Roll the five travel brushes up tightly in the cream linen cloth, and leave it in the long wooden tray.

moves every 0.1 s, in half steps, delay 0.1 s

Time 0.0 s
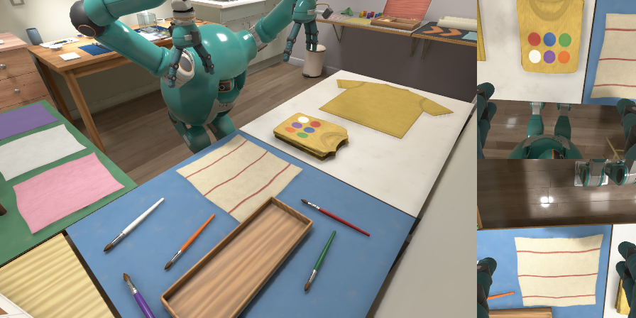C540 R464581445500600500566500575126t500425646i512574647m488574647e393543454 L549569469501600500433500425126t500575645i512426647m488426647e563537537

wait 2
R503502498499502498500
R508504493498504497500
R513506490499504494500
R518508487497506490500
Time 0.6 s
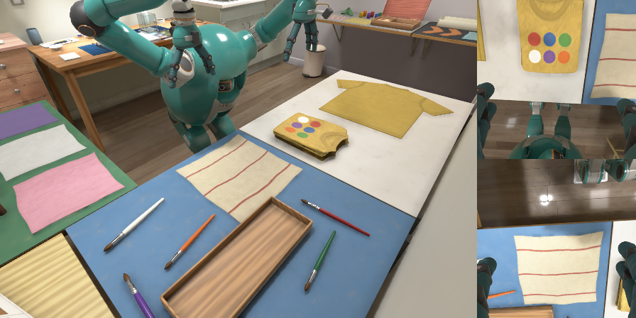C540 R466581443502600500568499573126t500425646i512574647m488574647e393543454 L549569469501600500434500425126t500575645i512426647m488426647e563537537

R523510484496508489500
R527512479494510485500
R533512476494512482500
R538512473492514479500
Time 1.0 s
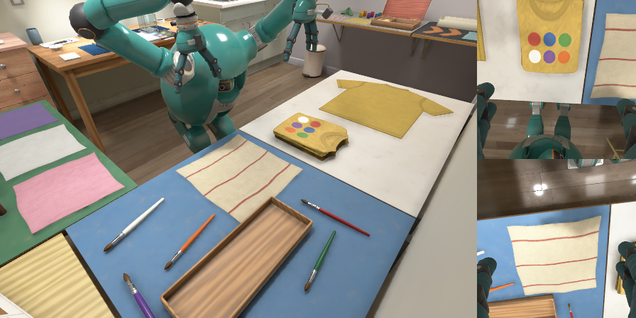C540 R472584439513599495573494568126t500425646i512574647m488574647e393545452 L549569469501600500434500425126t500575645i512426647m488426647e563537537

R541512471493514476500
R546512468494516473500
R551512468493516472500
R555510468494516469500
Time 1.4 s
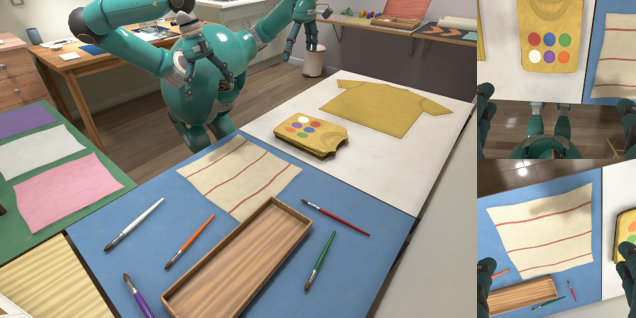C540 R482587432530595488578483560126t500425646i512574647m488574647e392547450 L549569469501600500434500425126t500575645i512426647m488426647e563537537

R558506469494514466500
R562502467495514464500
R564500470496512461500
R567496475497510458500e499520482
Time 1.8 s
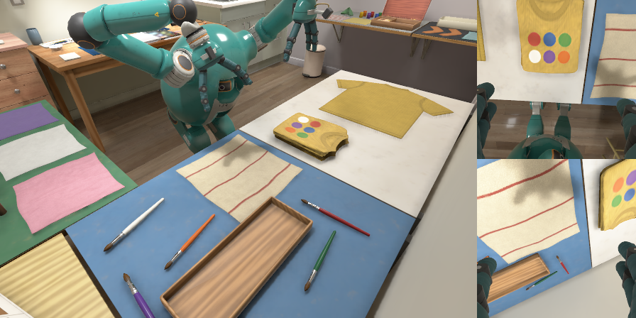C540 R496587426552583481577464553126t500425646i512574647m488574647e392550447 L549569469501600500434500425126t500575645i512426647m488426647e563537537

R568490481500508456500e501522481
R567486489503506454500e502520480
R568480498505502453500e502518483
R567476508507498452500e503518482
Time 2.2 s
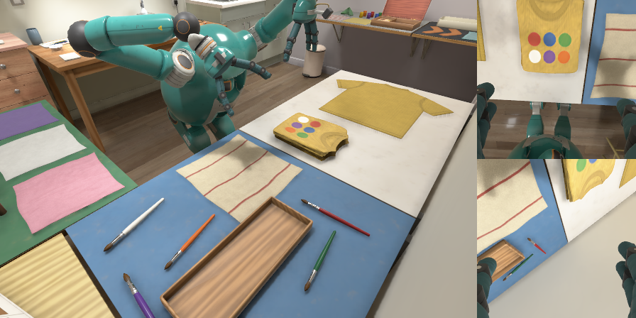C540 R511584423576562480563439548126t500425646i512574647m488574647e393554442 L549569469501600500433500425126t500575645i512426647m488426647e563536537

R562472519509494451500e503520482
R559466530512488449500e505520481
R551462540512482449500e505520481
R542458545510478450500e507522480
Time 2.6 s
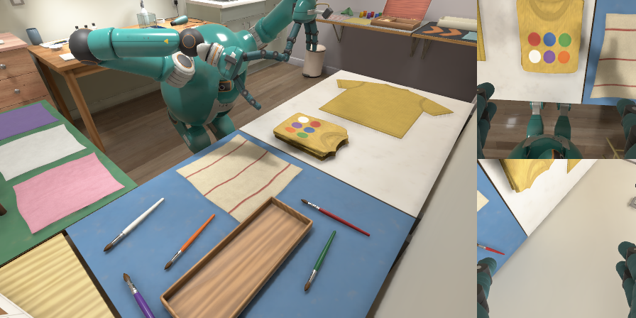C540 R524576429594533491533417546126t500425646i512574647m488574647e394559438 L549569469501600500433500425126t500575645i512426647m488426647e563536537

R533450541503474450500e509524479
R521452525491474457500e510522481
R511460507477478465500e509518483
R503470494465482472500e508516486
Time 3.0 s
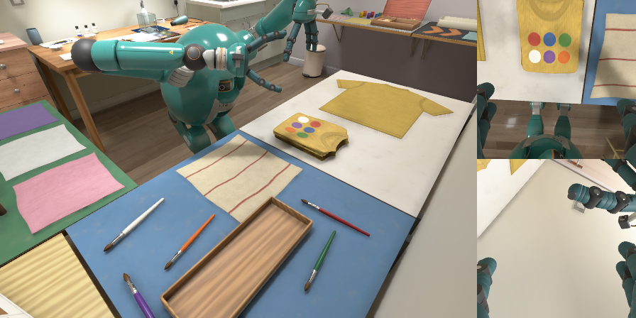C540 R529566436600502508497415553126t500425646i512574647m488574647e396563434 L549569469501600500434500425126t500575645i512426647m488426647e563536537

R500480493458484476500e508518486
R499488498457482478500e508516486
R498492513456478479500e513514486
R495496531454470480500e516514484
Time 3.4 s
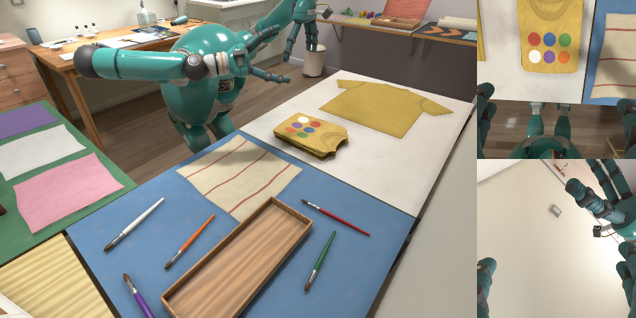C540 R529562437596489524474438574126t500425646i512574647m488574647e398567431 L549569469501600500434500425126t500575645i512426647m488426647e563537537

R490502550451462482500e518516480
R483508566447454484500
R475522572445448485500
R470542568447446492500
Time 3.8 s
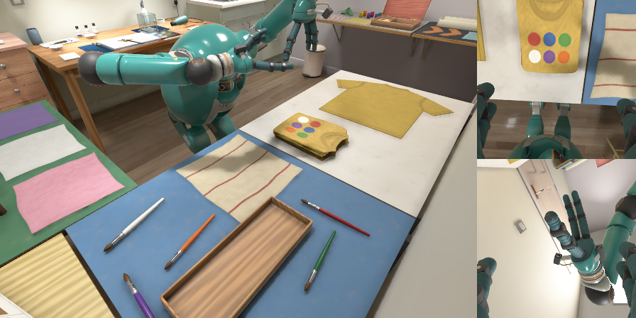C540 R525564450581494558443473577126t500425646i512574647m488574647e403570426 L549569469501600500433500425126t500575645i512426647m488426647e563537537

R467556559446448499500
R465568548445450504500e536500482
R468574537445454509500e538494482
R473578525444458512500e541494483
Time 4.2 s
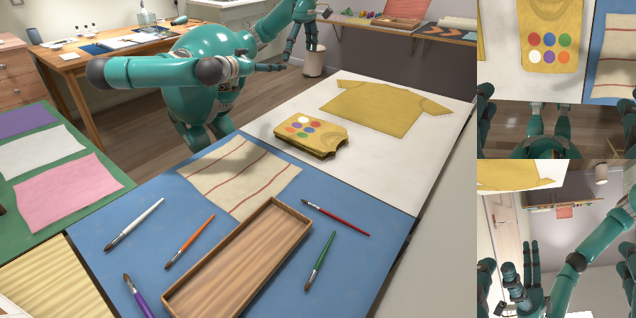C540 R517578461555522580418499557126t500425646i512574647m488574647e410570422 L549569469501600500433500425126t500575645i512426647m488426647e563536537

R478580510446464515500e542494485
R480574498447468517500e541488488
R484566488449472516500
R489560477449478516500
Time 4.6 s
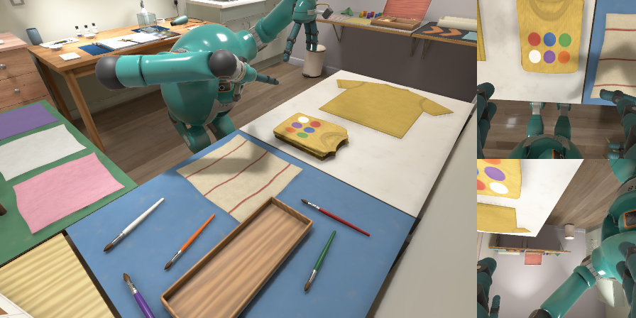C540 R512595461531558576406507533126t500425646i512574647m488574647e419569420 L549569469501600500433500425126t500575645i512426647m488426647e563536537

R493552467449482516500
R494542462451484515500e535482496
R497534458453486515500e534476499
R497526455455490514500
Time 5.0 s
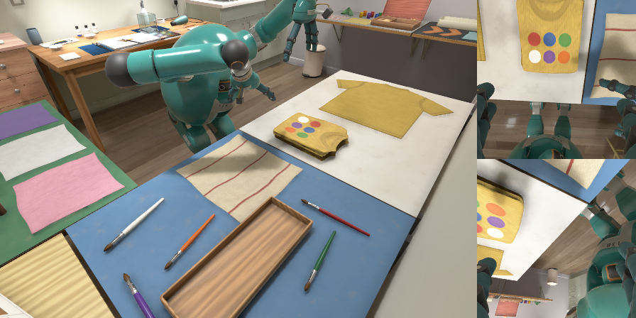C540 R510605453515584553402506519126t500425646i512574647m488574647e427565419 L549569469501600500434500425126t500575645i512426647m488426647e563536537

R499520454459492512500
R499512454460494511500
R502506455462496510500
R502500460466498508500e521482504
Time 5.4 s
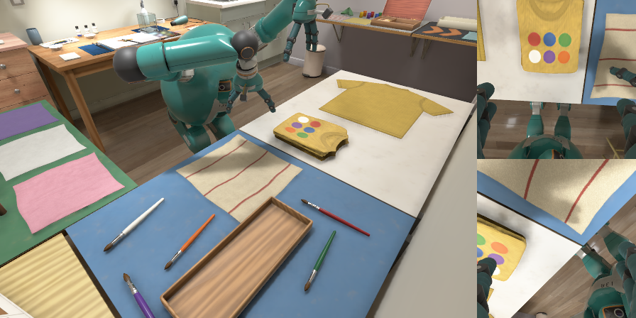C540 R510609442506596527401503513126t500425646i512574647m488574647e433563418 L549569469501600500434500425126t500575645i512426647m488426647e563536537

R501498462472498507500e515480505
R502496467475500505500
R502496471478500506500
R501494478481500504500
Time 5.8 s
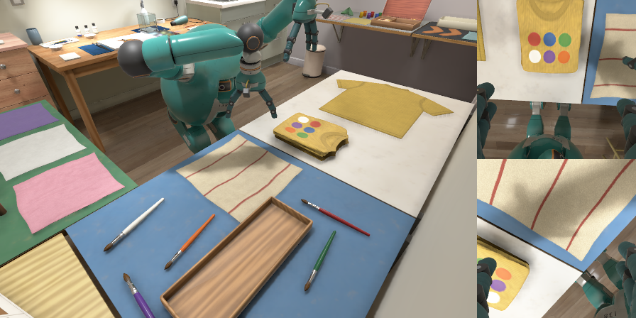C540 R510608434501600508401501512126t500425646i512574647m488574647e436559419 L549569469501600500433500425126t500575645i512426647m488426647e563536537

R502494483486500504500
R500496488491500501500
R501498495496500500500
hold
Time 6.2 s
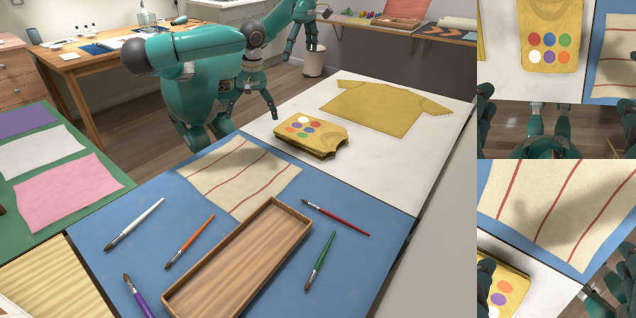C540 R510607431500600500401500512126t500425646i512574647m488574647e437559420 L549569469501600500434500425126t500575645i512426647m488426647e563536537

R500500500
hold
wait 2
B502497500
B506492500
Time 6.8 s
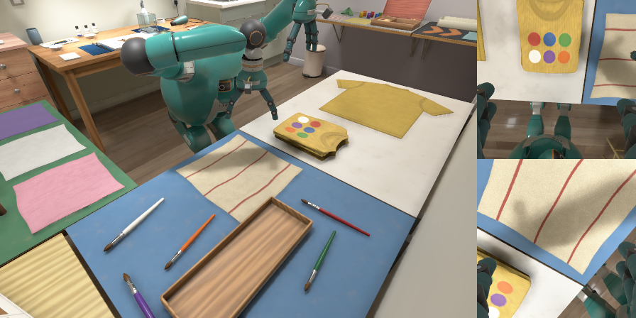C540 R510607431500600500401500512126t500425646i512574647m488574647e437559419 L549569469500600500434500425126t500575645i512426647m488426647e563536537

B510486500
B513481499
B516476499
B519472499
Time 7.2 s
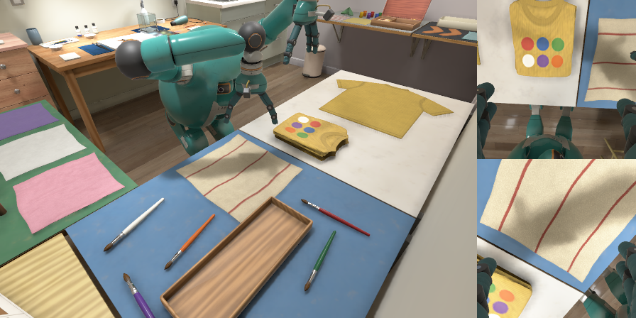C540 R509607422500600500401500512126t500425646i512574647m488574647e436559410 L548569459500600500433500425126t500575645i512426647m488426647e562536528

B521469499
B523466499
B525464499
B525463499
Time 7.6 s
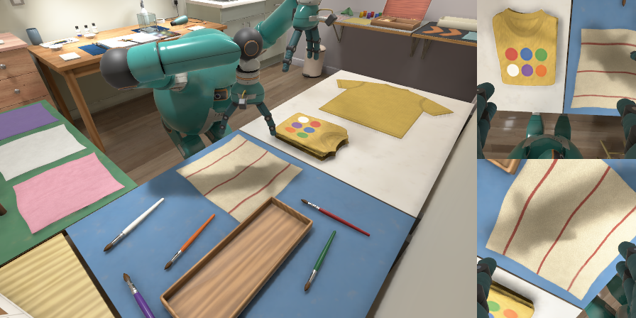C540 R506607405500600500401500512126t500425646i512574647m488574647e433559393 L545569442501600500433500426126t500575645i512426647m488426647e560536510

B525463499
B525464499
B524466498
B522468498
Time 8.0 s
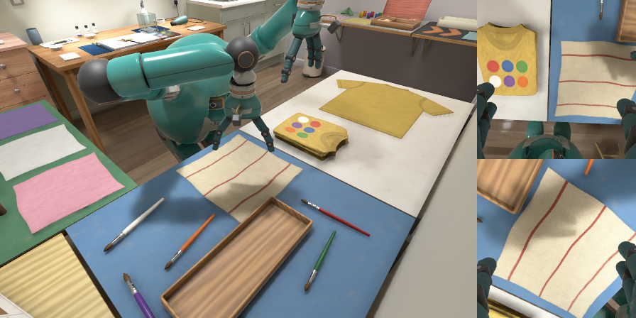C540 R504607386500600500401500513126t500425646i512574647m488574647e430559374 L542569422501600500433500426126t500575645i512426647m488426647e557536491

B520471499
B517475500
B514479500
B511484499
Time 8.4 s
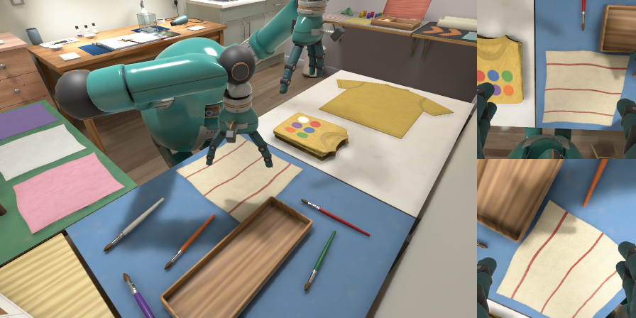C540 R501607372500600500401500513126t500425646i512574647m488574647e428559361 L540569409501600500433500426126t500575645i512426647m488426647e555536478

B507490499
B504495500
hold
B500499500
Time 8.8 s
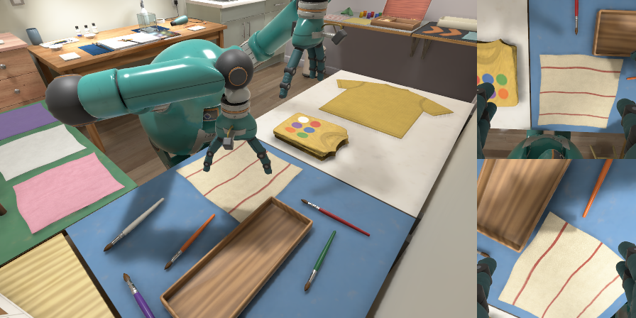C540 R501607369500600500401500513126t500425646i512574647m488574647e427559357 L540569405501600500433500426126t500575645i512426647m488426647e555536474

B501499500
B502498500
B502496500
B503495500
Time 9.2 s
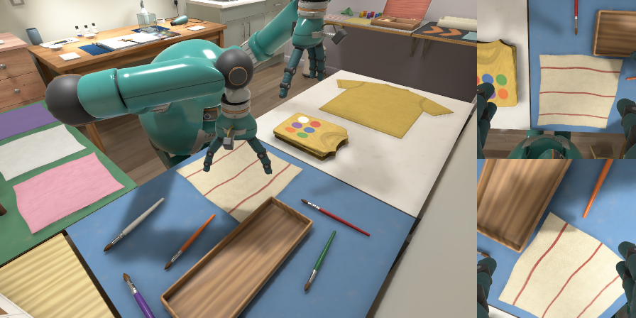C540 R501607368500600500401500513126t500425646i512574647m488574647e427559357 L540569404500600500433500426126t500575645i512426647m488426647e555536473

B503495500
B504495499
B504494499
B505494500
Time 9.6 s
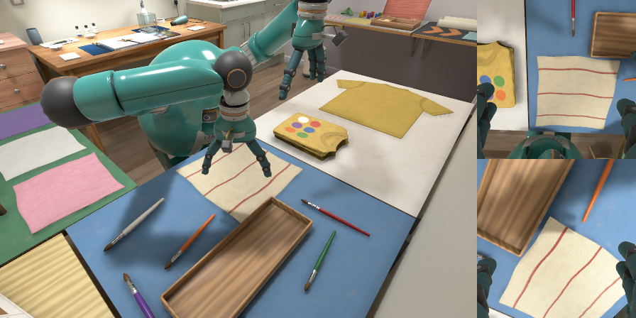C540 R500607365500600500401500513126t500425646i512574647m488574647e427559354 L539569401500600500433500426126t500575645i512426647m488426647e554536470

B505493500
B505492500
B505492500
B505492500
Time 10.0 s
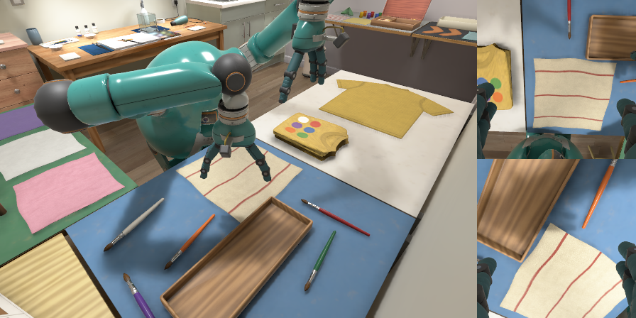C540 R500607361500600500401500513126t500425646i512574647m488574647e426559350 L539569398501600500433500426126t500575645i512426647m488426647e554536466

B506492499
B506491499
B506491500
B506491500
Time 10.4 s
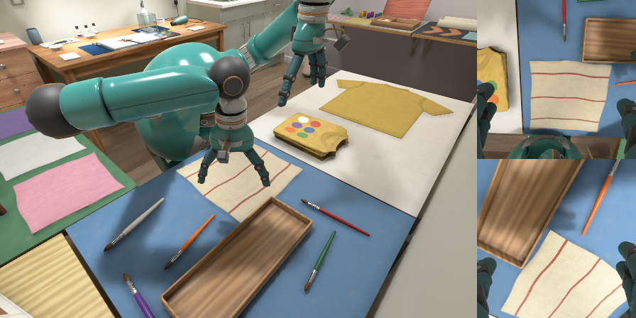C540 R499607356500600500401500513126t500425646i512574647m488574647e425559346 L538569393501600500432500426126t500575645i512426647m488426647e553536462

B507491500
B507491500
B506491500
B505491499
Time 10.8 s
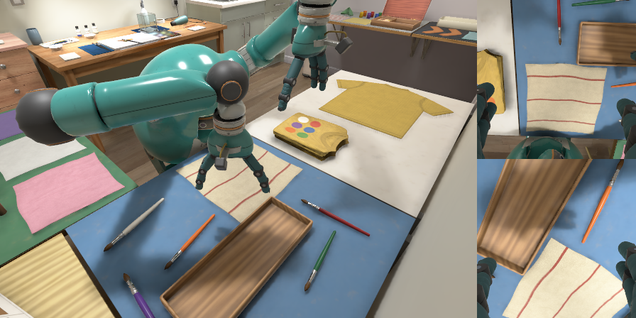C540 R498607352500600500401500513126t500425646i512574647m488574647e425559341 L537569388500600500432500426126t500575645i512426647m488426647e553536457

B505492499
B506492500
B506492500
B505493500
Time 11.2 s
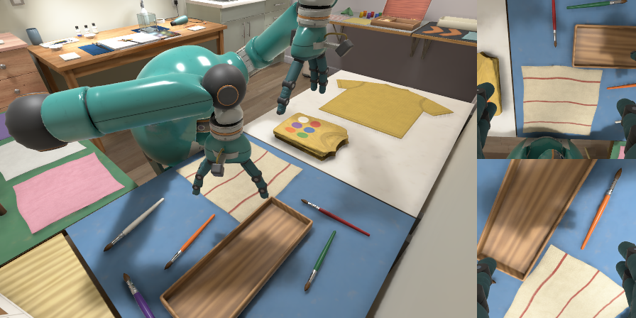C540 R498607347500600500401500513126t500425646i512574647m488574647e424559337 L537569384500600500432500426126t500575645i512426647m488426647e552536453

B504494500
B504494500
B504494500
B504495500
